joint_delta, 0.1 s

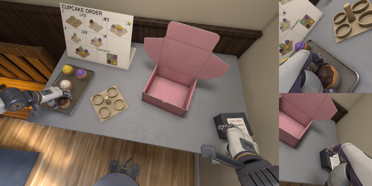R joints 71 50 -49 120 58 -99 55, 528 -211 237, 0 0 -100, 100 0 0, 96, tips 15 -12 123, 23 106 124, 6 106 125, -10 40 66, -21 39 60. L joints 50 103 -79 116 79 -25 9, 404 476 37, 0 0 -100, -98 17 0, 51, tips 15 -14 124, 23 -80 126, 7 -80 125, -10 -40 63, -21 -40 57. Torso joints 693. Base. Camera 354 -12 710, 39 22 -89, 49 -87 0

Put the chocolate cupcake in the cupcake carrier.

Rt500500500i500500500m500500500r500500500l500500500 L500501501501502499499483t500489499i500507499m500508499r500500497l501500499 B500500500
